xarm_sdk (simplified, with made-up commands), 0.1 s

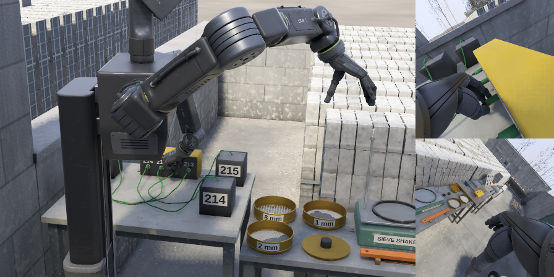R 561 -97 536, 0 0 -100, 100 0 0, 81, tips 13 -10 103, 18 89 104, 3 90 105, -11 90 102, -24 88 86. L 68 631 44, 4 28 -96, 99 -15 0, 5, tips 5 -29 103, 20 -50 106, 5 -44 106, -8 -34 48, -18 -34 44. Base. Camera 264 -1375 867, -3 95 -32, 100 3 1
right.set_servo_cartesian([561.1, -96.6, 536.3, -179.8, 0.1, 90.0])
right.set_gripper_position(850)
right.move_thumb(12.5, -10.3, 103.3)
right.move_index(17.8, 89.0, 104.3)
right.move_middle(3.3, 89.6, 105.3)
right.move_ring(-10.6, 89.9, 102.2)
right.move_little(-23.7, 87.8, 85.8)
left.set_servo_cartesian([68.1, 630.6, 44.3, -180.0, -16.2, 81.2])
left.set_gripper_position(54)
left.move_thumb(4.7, -29.5, 103.5)
left.move_index(20.0, -50.1, 105.8)
left.move_middle(5.1, -44.3, 106.1)
left.move_ring(-8.3, -34.0, 48.3)
left.move_little(-18.3, -34.1, 43.8)
base.move(0.0, 0.0, 0.0)

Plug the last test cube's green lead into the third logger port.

right.set_servo_cartesian([560.6, -97.1, 536.6, -179.9, 0.0, 90.0])
left.set_servo_cartesian([68.3, 631.9, 44.7, -180.0, -16.4, 81.1])
left.set_gripper_position(118)
left.move_thumb(5.7, -25.4, 103.5)
left.move_index(20.0, -53.7, 105.8)
left.move_middle(5.1, -49.8, 106.1)
left.move_ring(-8.4, -34.0, 48.6)
left.move_little(-18.0, -34.2, 44.1)
base.move(-0.1, -0.1, 0.0)
